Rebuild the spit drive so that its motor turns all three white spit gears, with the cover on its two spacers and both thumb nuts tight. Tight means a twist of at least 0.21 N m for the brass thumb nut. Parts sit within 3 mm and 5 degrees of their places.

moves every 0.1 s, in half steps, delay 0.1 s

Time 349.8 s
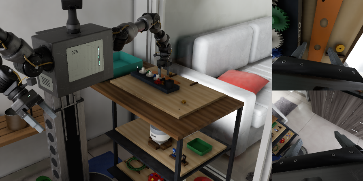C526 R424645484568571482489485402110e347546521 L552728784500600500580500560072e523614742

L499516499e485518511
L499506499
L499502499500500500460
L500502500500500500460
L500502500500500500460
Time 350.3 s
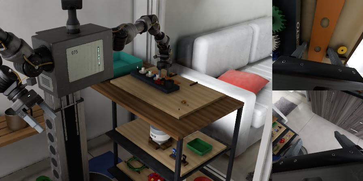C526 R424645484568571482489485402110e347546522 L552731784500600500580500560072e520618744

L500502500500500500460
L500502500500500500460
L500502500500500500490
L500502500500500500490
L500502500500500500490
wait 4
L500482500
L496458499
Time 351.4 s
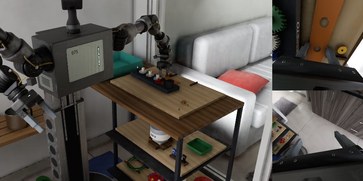C526 R424645484568571482489485402110e347546522 L552730784500600500580500560058e520618744

L483426495
L470404486
L452400475
L436410469499498499500
L421430462
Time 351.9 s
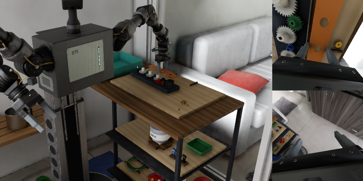C526 R424645484568571482489485402110e347546522 L547714782500600501580500560058e514601745

L413446458
L413470458
L422488464499498501500
L448508474
L475516488
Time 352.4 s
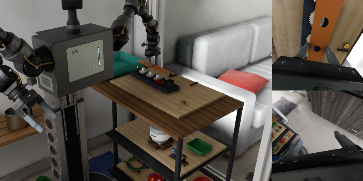C526 R424645484568571482489485402110e347546522 L528704773500600500579500561058e498584745

L496520496
L500516500
L500508500
hold
hold
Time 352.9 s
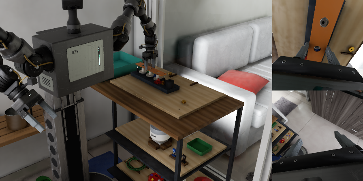C526 R424645484568571482489485402110e347546522 L525708772500600500579500562058e497585746

hold
L500498500
hold
hold
L500498500
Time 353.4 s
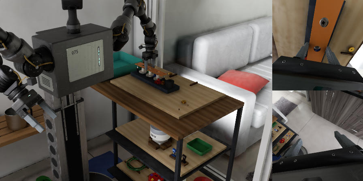C526 R424645484568571482489485402110e347546522 L525708772500600500579500562058e497586746

hold
hold
hold
L501506499
L500514497
L500518497
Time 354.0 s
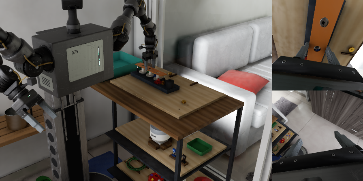C526 R424645484568571482489485402110e347546522 L525709771500600500579500562058e497586746

L499514499
L500514500
L500516500
L501518499
L500516500
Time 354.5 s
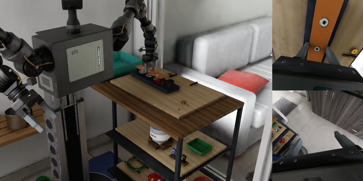C526 R424645484568571482489485402110e347546522 L525713771500600500579500562058e498590747

L499510499
L499502499
hold
hold
hold
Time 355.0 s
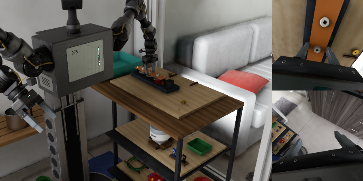C526 R424645484568571482489485402110e347546522 L525715771500600500579500562058e499591748

L500502500500500500510
L500502500500500500508
hold
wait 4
L500502500
L503490494
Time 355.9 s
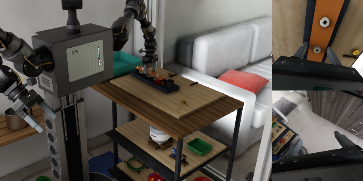C526 R424645484568571482489485402110e347546522 L525715771500600500579500562066e499592748

L509474484
L522462461500498500494
L539464430500496500500
L554472408500494500484
L562480400500494500500
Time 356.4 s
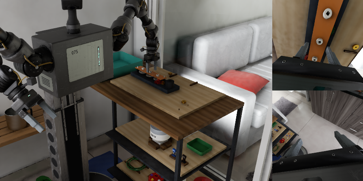C526 R424645484568571482489485402110e347546522 L529710764500600500578500563060e499586746

L568488402500494500500
L574492408500494500500
L580496410
L582498410499496499500
L580500407497494500500
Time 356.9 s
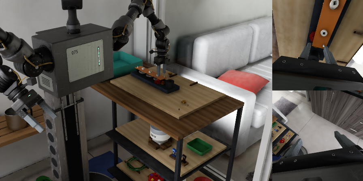C526 R424645484568571482489485402110e347546522 L545706741500600501575500566044e509585741

L574502405499494501500
L568506402500494500500
L562508400500494500500
L556512394500494500500
L552514393500494500500
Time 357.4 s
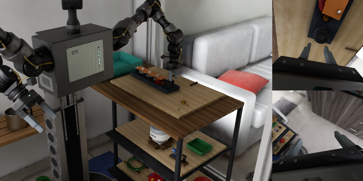C526 R424645484568571482489485402110e347546522 L563707718500600500571500570044e523593737

L546520390
L539526389500494500500
L531536395500494500500
L523548410500494500500
L514552434
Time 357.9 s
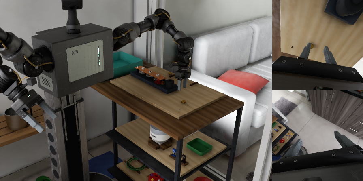C526 R424645484568571482489485402110e347546522 L573713692500600500568500573044e538611730

L506544464
L501532487
L500522497
L500514500
hold
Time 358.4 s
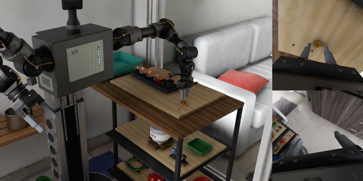C526 R424645484568571482489485402110e347546522 L575722683500600500567500574044e544623725

hold
hold
hold
L500514500
L499528499
L500538497
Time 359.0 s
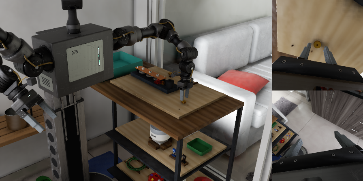C526 R424645484568571482489485402110e347546522 L575724683500600500567500574044e544623725

L501534499
L501520499
hold
hold
L500500500500498500460
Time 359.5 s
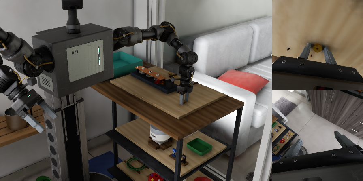C526 R424645484568571482489485402110e347546522 L575730683500600500567500574044e545627723

L500500500500498500460
L500500500500500500460
L500500500500500500466
hold
L500500500500500500500
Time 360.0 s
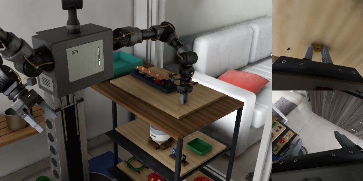C526 R424645484568571482489485402110e347546522 L575730683500600500566500575026e545627723

hold
hold
L499476501500496500500
L499450507500490500500
L497424527500478500500
L491412549500466500500
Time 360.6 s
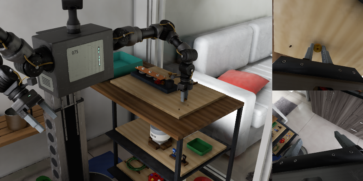C526 R424645484568571482489485402110e347546522 L575724684500600500563500577026e544624724

L483418572500460500500e454410539
L477430587500458500500e444410541
L472446599500458500500
L468454603500458500500
L461462605500456500500
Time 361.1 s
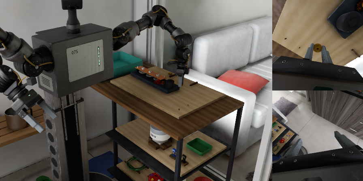C526 R424645484568571482489485402110e347546522 L571707703500600500534500594026e533604733

L455468602500458500500
L448474601500458500500
L445482599500458500500
L441488600500458500500
L441496597499458501500
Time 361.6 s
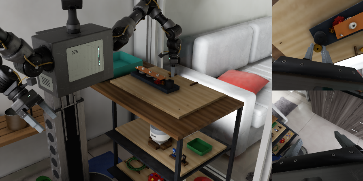C526 R424645484568571482489485402110e347546521 L559701728500600500499500600026e517589739

L448508596500460500500
L458518587500464500500
L474526561500474500500
L489528530500486500500
L498526509501494501500
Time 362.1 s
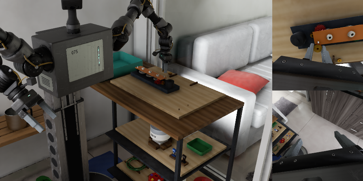C526 R424645484568571482489485402110e347546521 L548704747500600499470501596026e506587744

L501520501
hold
hold
hold
hold
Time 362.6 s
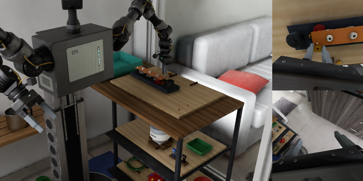C526 R424645484568571482489485402110e347546521 L549707748500600500469500595026e508590744

hold
L500508497
L500516497
L500520497
L501518499
L500518500
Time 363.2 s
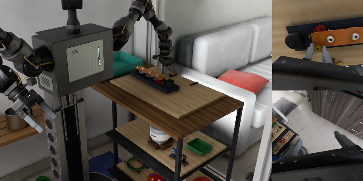C526 R424645484568571482489485402110e347546521 L549710747499600500469500595026e509591744

L500518500
L500512500
hold
hold
hold
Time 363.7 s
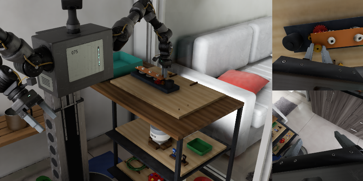C526 R424645484568571482489485402110e347546521 L549713747500600500469500595026e510594744

L500504500500546500504e501498499
L500504500500590500500
L500504500500618500500
L500504500500620500500
L500504500500622500500
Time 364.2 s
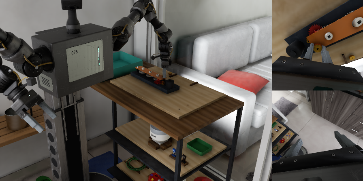C526 R423646484568571482489485402110e347546522 L549713747500600500515500599026e512592743

L500504500500622500500
L500504500500624500500
L500504500500622500500
L500504500500622500500
L500504500500622500500
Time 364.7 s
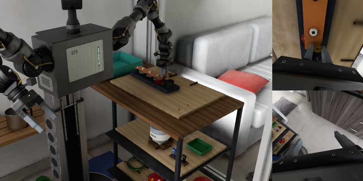C526 R424646484568571482489485402110e347546522 L549713747500600500591500540026e517589739

L500504500500624500500
L500504500500624500500
L500504500500622500500
L500504500500622500500
L500504500500622500500e518498486
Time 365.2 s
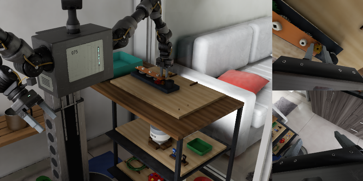C526 R424646484568571482489485402110e347546522 L549713747500600500583500444026e523586735

L500504500500622500500
L500504500500622500500
L500504500500622500500
L500504500500622500500
L501504499500622500500
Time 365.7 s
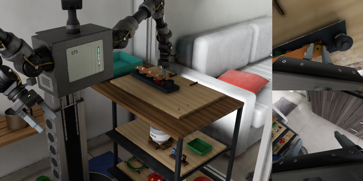C526 R424645484568571482489485402110e347546522 L548713747500600500496500400026e528585731

L501504499500620500500
L501504499500622500500
L501504499500622500500
L501504499500624500500
L501504499500622500500
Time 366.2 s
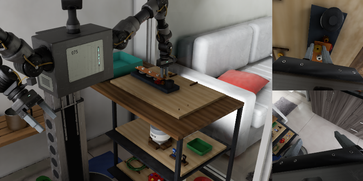C526 R424645484568571482489485402110e347546522 L549713747500600500414500449026e533585726

L500504500500614500510
L500504500500580500509
L500504500500540500500
hold
L500500500
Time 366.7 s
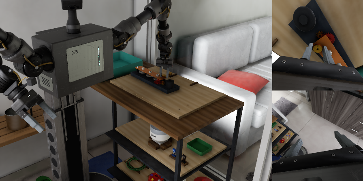C526 R424646484568571482489485402110e347546522 L549714747500600500403500523035e537586723

hold
hold
hold
hold
L500500500500458500500
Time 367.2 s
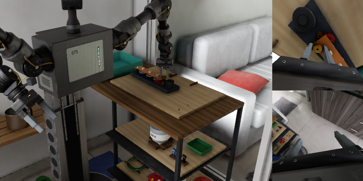C526 R424645484568571482489485402110e347546522 L549714747500600500403500523035e537586723

L500500500500414500500
L500500500500386500500
L500500500500384500500e477500522
L500500500500382500500
L500500500500382500500
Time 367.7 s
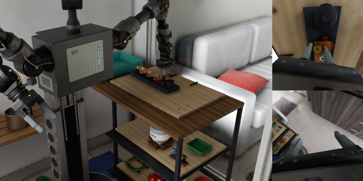C526 R424645484568571482489485402110e347546522 L549714747500600500413500451035e534585726

L500500500500384500500
L501500499500384500500
L500500500500384500500
L500500500500382500500
L500500500500384500500
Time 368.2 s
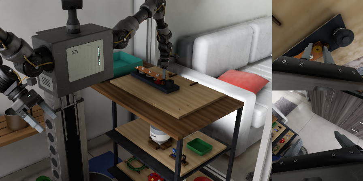C526 R424645484568571482489485402110e347546522 L549714747500600500492500400035e529585730

L500500500500384500500
L500500500500384500500
L500500500500384500500
L500498500500382500500
L500498500500384500500e474506520
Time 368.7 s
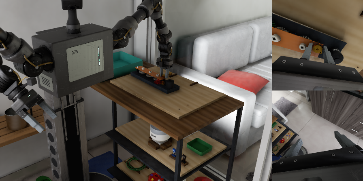C526 R424645484568571482489485402110e347546522 L549714747500600500578500438035e524586734

L500500500500384500500
L500500500500384500500
L499500501500384500500
L500500500500382500500
L499500499499382501500
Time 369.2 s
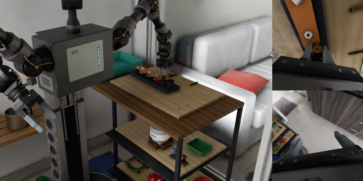C526 R424645484568571482489485402110e347546522 L549714747501600500596499530035e518588738

L500500500499382501500
L500500500500384500500
L501500499500384500500
L500500500500384500500
L500500500500384500500e475520518
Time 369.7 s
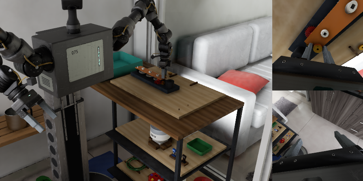C526 R424645484568571482489485402110e347546522 L549714747500600500528500596035e514591742

L500500500500384500500
L500500500500390500485
L500500500500428500500
L500500500500478500500
L499500499499544501500
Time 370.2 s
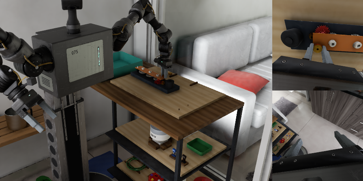C526 R424645484568571482489485402110e347546522 L549714747500600500451500587027e509595746

L499500499500592500500
L499500499500618500500
L500500500500622500500
L500500500500622500500
L500500500500624500500
